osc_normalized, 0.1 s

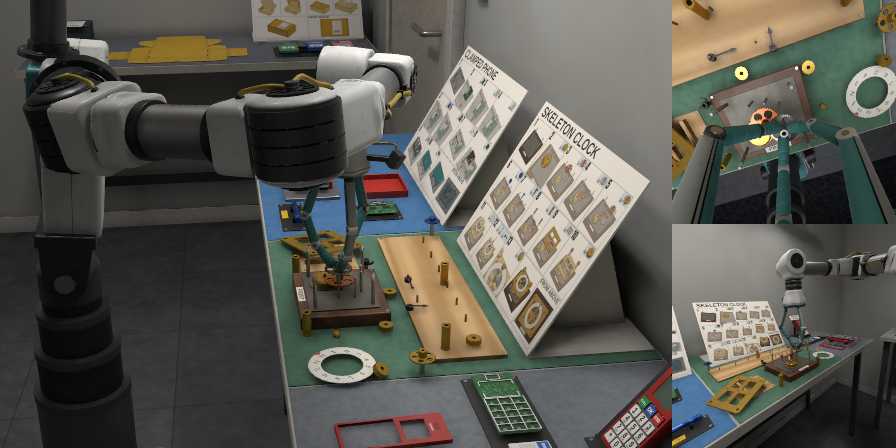R 424 -158 91, -4 -2 -100, -79 -61 4, 7, tips 0 -10 199, 8 5 200, -9 5 199. Camera 178 -1413 683, 17 91 -38, 98 -19 -1

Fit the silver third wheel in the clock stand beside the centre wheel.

[0.000, 0.002, -0.019, 0.000, 0.000, 0.000, 1.00, 0.000, 0.000, 0.000, 0.000, 0.000, 0.000, 0.000, 0.000, 0.000]
